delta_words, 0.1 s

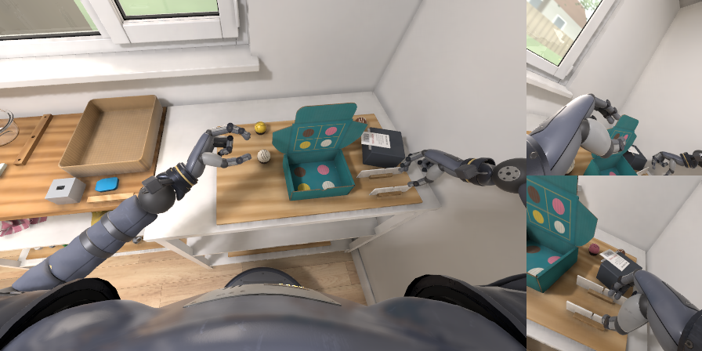R 443 536 324, -28 96 4, -10 -7 99, 35, tips 15 18 125, 24 68 126, 6 69 125, -10 40 66, -21 39 60. L -42 370 300, 99 10 11, 6 43 -90, 32, tips 15 -22 125, 24 -69 125, 7 -70 125, -10 -40 67, -21 -39 60. Base. Camera 638, 0 86 51, 100 0 0

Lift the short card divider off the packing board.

R right 2 down 8 near 11 tipnear 4 ccw 1 tipleft 4 close 6t500502499i500497499m500497499r500500500l500501499 L right 15 up 6 near 1 tipaway 2 cw 5 tipleft 2 close 2t500499500i500501500m500501500r500500500l500500501 B500500500
